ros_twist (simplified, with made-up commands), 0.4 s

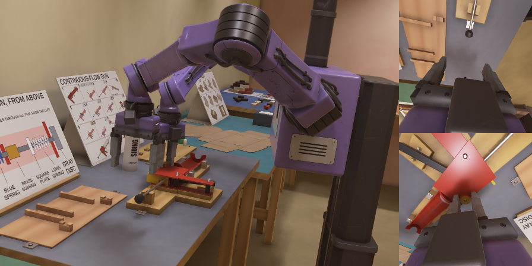R 430 -93 76, 0 0 -100, 70 71 -1, 29. L 461 210 145, -1 -1 -100, -98 19 0, 87. Base. Camera 228 1367 492, 7 -98 -21, -99 -10 12

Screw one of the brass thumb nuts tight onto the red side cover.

right_twist: {linear: {x: 0.000, y: 0.000, z: 0.000}, angular: {x: 0.01, y: -0.01, z: 2.00}}
right_gripper: {position: 0.028}
left_twist: {linear: {x: 0.000, y: 0.000, z: 0.000}, angular: {x: 0.00, y: 0.00, z: 0.00}}
left_gripper: {position: 0.087}
cmd_vel: {linear: {x: 0.000, y: 0.000}, angular: {z: 0.000}}
